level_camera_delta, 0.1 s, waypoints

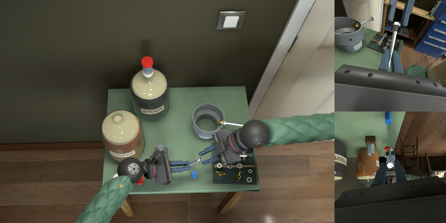R 127 1099 367, -69 71 -13, 28 9 -96, 22. L 67 1156 355, 92 34 18, 19 0 -98, 8. Base. Camera 1297, 0 90 44, 100 0 0

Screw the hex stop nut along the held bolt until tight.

R501500500540460508500 L501500500500500500492 B500500500
